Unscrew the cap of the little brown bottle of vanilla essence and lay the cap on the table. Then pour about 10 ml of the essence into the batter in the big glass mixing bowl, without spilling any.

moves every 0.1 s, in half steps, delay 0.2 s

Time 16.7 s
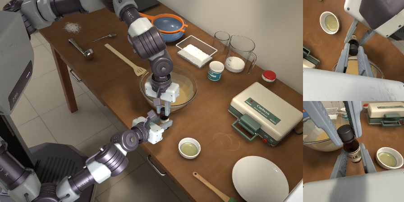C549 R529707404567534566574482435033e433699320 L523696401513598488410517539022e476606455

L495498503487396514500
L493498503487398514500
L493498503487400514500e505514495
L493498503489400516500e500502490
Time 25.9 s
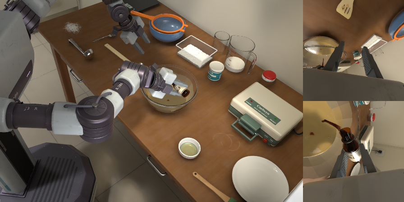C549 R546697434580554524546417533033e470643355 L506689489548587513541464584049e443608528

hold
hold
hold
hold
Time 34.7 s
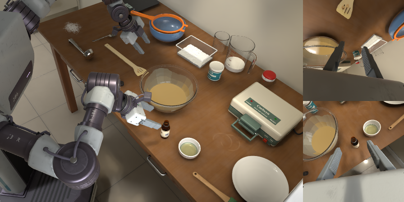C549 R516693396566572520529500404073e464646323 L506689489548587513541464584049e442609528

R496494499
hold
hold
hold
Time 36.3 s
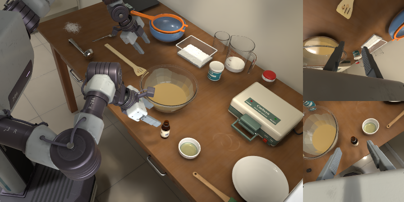C549 R515690395562576519529500404073e465635324 L506689489548587513541464584049e443609528

hold
hold
hold
hold
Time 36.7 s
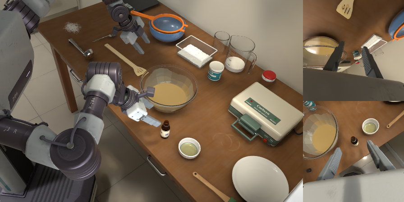C549 R515690395562576519529500404073e465635324 L506689489548587513541464584049e443609528

done
